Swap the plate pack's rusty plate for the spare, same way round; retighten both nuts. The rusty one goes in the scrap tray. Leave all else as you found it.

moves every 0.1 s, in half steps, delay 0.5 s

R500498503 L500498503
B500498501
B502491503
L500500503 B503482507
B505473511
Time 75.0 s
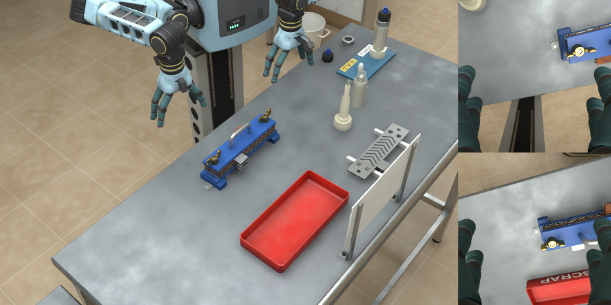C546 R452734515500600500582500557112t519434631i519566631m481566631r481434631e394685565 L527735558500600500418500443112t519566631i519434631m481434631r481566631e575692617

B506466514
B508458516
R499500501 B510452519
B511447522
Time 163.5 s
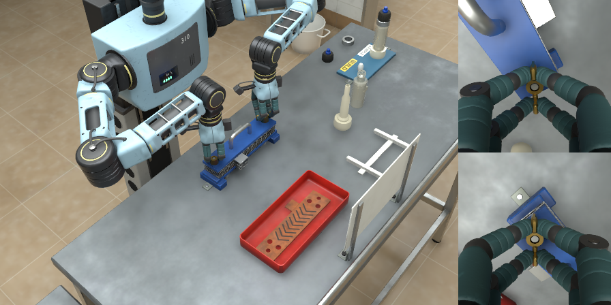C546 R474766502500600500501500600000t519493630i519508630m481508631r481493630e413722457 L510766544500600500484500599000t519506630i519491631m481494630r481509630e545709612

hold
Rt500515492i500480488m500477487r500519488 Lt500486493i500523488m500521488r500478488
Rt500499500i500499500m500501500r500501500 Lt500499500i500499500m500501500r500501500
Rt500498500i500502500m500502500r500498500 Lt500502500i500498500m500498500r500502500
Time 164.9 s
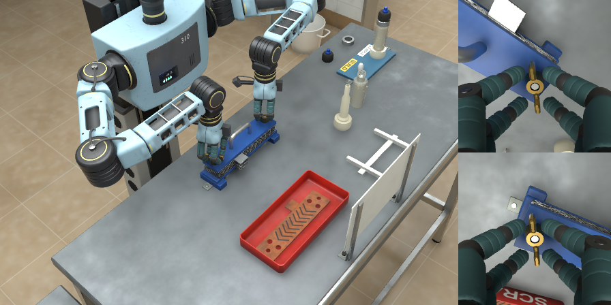C546 R474766502500600500531500595015t518484631i519515631m481516631r481485631e413722457 L510766544500600500512500599016t519515630i519483631m481484631r481517631e545709612

R479424489e480446499 L509424522
R467424481t500495500i500505500m500505500r500495500e460442498 L515424535t500505500i500495500m500495500r500505500
R455422474e446442500 L520424549
R445424469t500495500i500505500m500505500r500495500e438450502 L525424558t500505500i500495500m500495500r500505500
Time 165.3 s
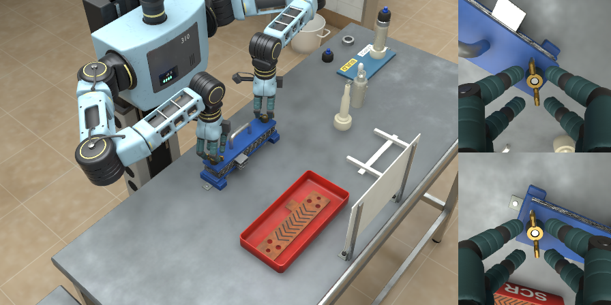C546 R474760502500600500531500595023t518480631i519519631m481519631r481481631e413719457 L510760544500600500512500599023t519520631i519481631m481481631r481519631e544707612

R442424466e436460504 L528424564
R445430469t500497500i500504500m500504500r500496500e440468505 L527430559t500503500i500496500m500496500r500504500
R453440472e450472507 L521442551
R466456480e463478507 L517458536
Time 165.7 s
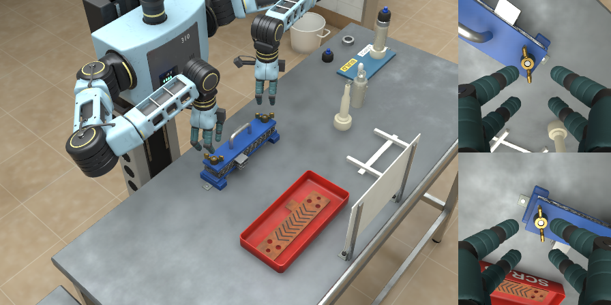C546 R470748499500600500531500595033t518475631i519524631m481524631r481476631e408710457 L512748548500600500512501599033t519525631i519476631m481476631r481524631e543703618

R479474489e480486505 L509476522
Re491492502
hold
R497500500
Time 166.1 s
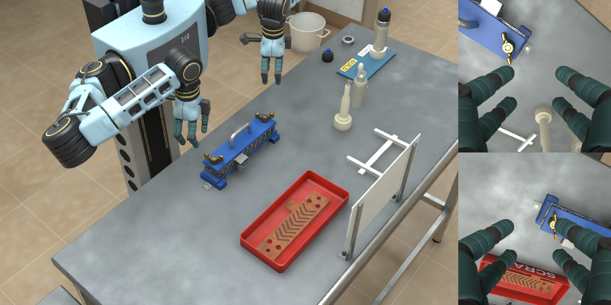C546 R461736494501600500531500595041t518472631i519528631m481528631r481472631e397704458 L517737558500600499512501599041t519529631i519472631m481472631r481528631e542701628

hold
hold
hold
hold
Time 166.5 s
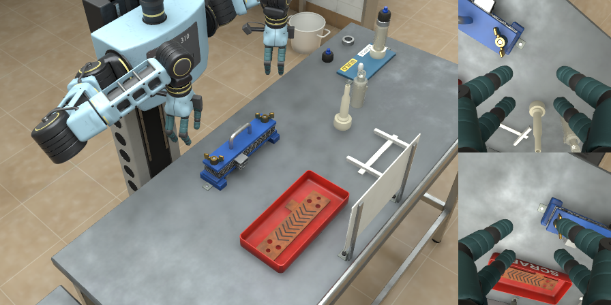C546 R459733493500600500531500595042t518471631i519529631m481529631r481471631e395702458 L518734560500600500512500599042t519529631i519471631m481471631r481529631e541701630

hold
hold
hold
hold
